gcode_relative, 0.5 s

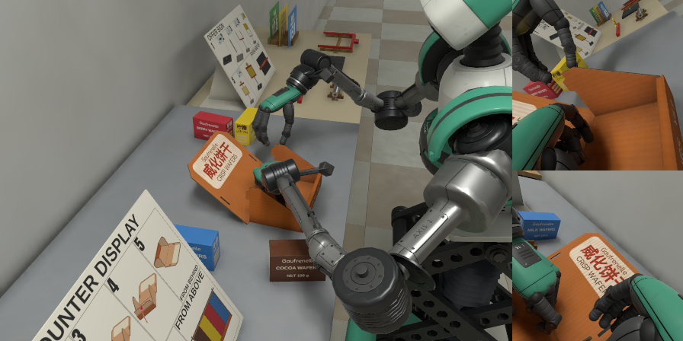R 477 -79 107, -2 29 -96, 83 53 15, 28, tips 15 25 125, 21 69 125, 4 69 126, -13 69 122, -27 71 109. L 446 14 7, 2 -26 -96, -40 88 -25, 29, tips 16 -16 107, 16 -77 108, 6 -44 74, -10 -41 66, -21 -39 60. Base. Camera 271 911 683, 21 -81 -55, -97 -24 -1

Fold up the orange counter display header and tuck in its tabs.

T1 G91 G1 X1.2 Y8.9 Z-9.4 A0.0 B0.0 C0.0 S27.9
T2 G91 G1 X0.0 Y0.0 Z0.0 A0.0 B0.0 C0.0 S33.5
